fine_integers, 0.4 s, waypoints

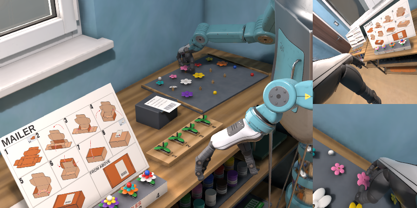R 303 -710 27, 0 0 -100, 40 -91 0, 20, tips 17 22 106, 17 71 108, 6 44 66. L 409 387 293, 0 1 -100, -99 12 0, 96, tips 15 12 123, 21 -106 124, 4 -106 125. Base. Camera 654 1257 971, -9 -87 -49, -99 13 -4
30341,-71012,2670,30730,6482,-24,2046,1694,2192,10640,1728,7095,10782,647,4379,6582,40859,38712,29349,-20829,23461,48,9600,1521,1198,12310,2118,-10567,12423,410,-10621,12529,0,0,0

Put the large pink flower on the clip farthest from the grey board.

32478,-63858,6300,30625,6891,-22,536,1708,2455,10548,1786,6680,10654,646,4452,6504,40850,38734,29350,-20829,23459,45,9600,1521,1198,12310,2118,-10567,12423,410,-10621,12529,7,15,-3
